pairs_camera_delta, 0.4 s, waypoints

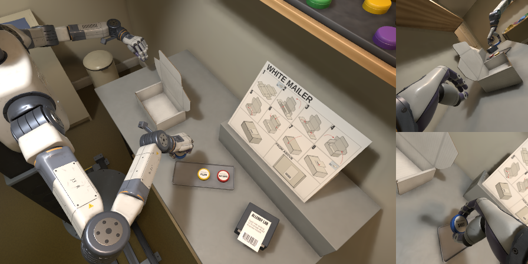R -71 77 1013, 0 57 82, 75 -55 38, 45, tips 15 15 124, 24 75 125, 7 75 125, -9 40 58, -21 40 52. L -282 -378 1307, 51 76 41, -61 -2 79, 3, tips 15 -38 124, 23 -56 125, 7 -56 125, -10 -40 66, -22 -39 59. Base. Camera 997, 0 -57 -82

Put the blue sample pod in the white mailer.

R: position x=-25 y=-88 z=+58 rotation rx=+0.2 ry=+2.9 rz=+4.4 grip=-15 thumb thumb_x=+1 thumb_y=+15 thumb_z=-2 index index_x=-1 index_y=-8 index_z=-1 middle middle_x=+0 middle_y=-6 middle_z=-1 ring ring_x=-1 ring_y=+1 ring_z=-1 little little_x=+0 little_y=+0 little_z=+0 | L: position x=+0 y=+0 z=+0 grip=+1 thumb thumb_x=+0 thumb_y=+0 thumb_z=-1 index index_x=+0 index_y=+0 index_z=+0 middle middle_x=+0 middle_y=+0 middle_z=-1 ring ring_x=+0 ring_y=+0 ring_z=+0 little little_x=+1 little_y=+0 little_z=+0 | base forward=+0 left=+0 turn_left=+0.0
